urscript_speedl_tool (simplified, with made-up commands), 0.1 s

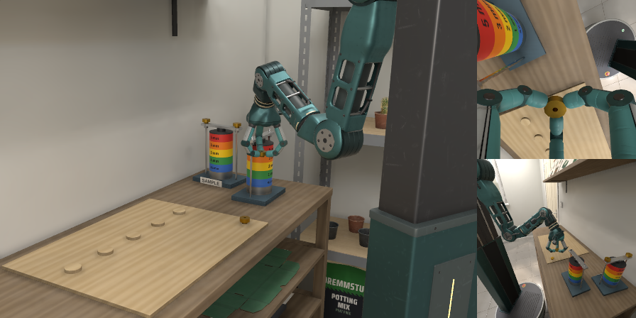R 72 341 1361, -1 100 0, 14 0 -99, 23, tips 0 -22 135, 16 9 136, -17 10 135. Base. Camera 509, 0 25 97, 100 -2 0

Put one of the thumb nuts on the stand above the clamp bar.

speedl(in_tool([0.078, -0.197, -0.098, 0.00, 0.00, 0.00]), a=5)
rq_move(241)
set_thumb([0.000, 0.000, 0.000])
set_index([0.000, 0.000, 0.000])
set_middle([-0.009, 0.000, 0.000])
set_base([0.000, 0.000, 0.00])
